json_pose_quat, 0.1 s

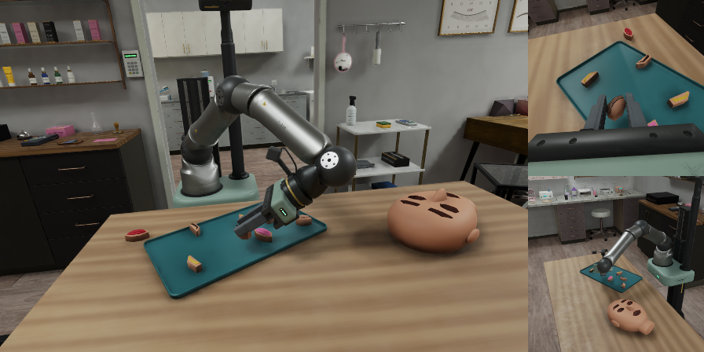R 581 144 65, -17 -81 -56, -98 21 0, 28. Camera 1112 142 363, -94 9 -34, 12 99 -5
{"arm": {"position": [0.581, 0.144, 0.065], "rotation": [0.364, 0.555, -0.687, 0.295], "gripper": 0.028}}

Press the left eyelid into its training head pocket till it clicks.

{"arm": {"position": [0.579, 0.163, 0.076], "rotation": [0.338, 0.610, -0.639, 0.325], "gripper": 0.000}}
